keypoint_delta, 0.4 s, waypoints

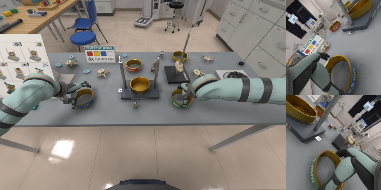R 195 444 334, 0 100 -1, 0 1 100, 81, tips 12 -17 100, 18 94 101, 3 93 104. L -303 444 332, 0 100 0, -25 0 -97, 81, tips 13 28 92, 17 -107 92, 3 -107 93. Base. Head 0 36. Camera 474, 0 79 62, 100 0 0

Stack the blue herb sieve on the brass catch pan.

R500501500500500500500500500t500509502i499489504m501491501 L500502500t500496503i500506504m500504504 B500500500
